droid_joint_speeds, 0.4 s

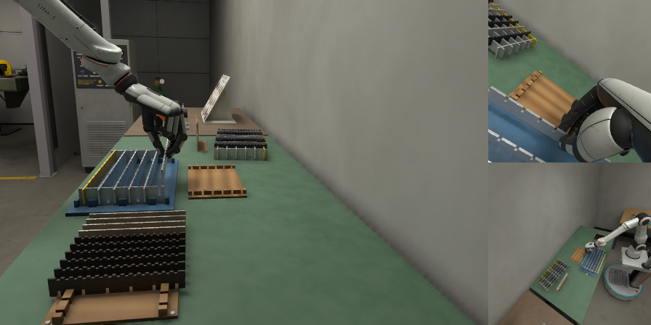R joints -21 10 122 -66 28 76, 613 147 101, 6 -1 -100, 98 -21 6, 0, tips 22 57 177, 34 76 178, 9 77 178, -14 61 80, -31 59 72. Torso joints 524. Base. Camera 482 -863 344, 33 91 -26, 94 -34 2

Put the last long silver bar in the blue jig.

[-0.01, 0.05, 0.00, -0.05, 0.00, 0.08, 1.00, 0.000, 0.000, 0.000, 0.000, 0.000, 0.000, 0.000, 0.000, 0.000, 0.000, 0.000, 0.000, 0.000, 0.000, 0.000, 0.000, 0.000, 0.000, 0.000]
